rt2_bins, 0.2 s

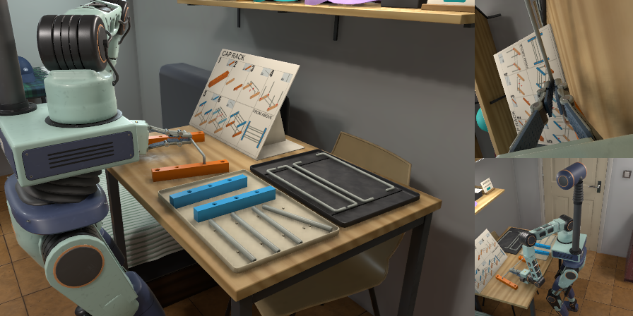R 397 278 48, 95 -27 -13, -13 1 -99, 7. Base. Camera -189 -873 498, 52 77 -37, 83 -56 0

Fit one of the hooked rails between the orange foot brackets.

0 128 128 120 128 129 128 255 128 128 128
